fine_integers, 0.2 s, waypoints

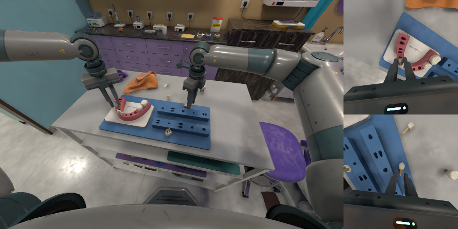R 592 -81 60, 0 0 -100, 80 -59 0, 22. L 529 307 100, -1 -1 -100, 48 -88 0, 20. Base. Camera 132 5 511, 63 3 -77, 5 -100 0
59152,-8128,6016,-28004,-14117,-2,2227,52883,30665,10038,30377,7712,-236,2025,0,0,0

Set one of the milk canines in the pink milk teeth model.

59171,-8099,4455,-27997,-14115,0,2226,52846,30650,7882,30304,7706,-208,29,1,0,0
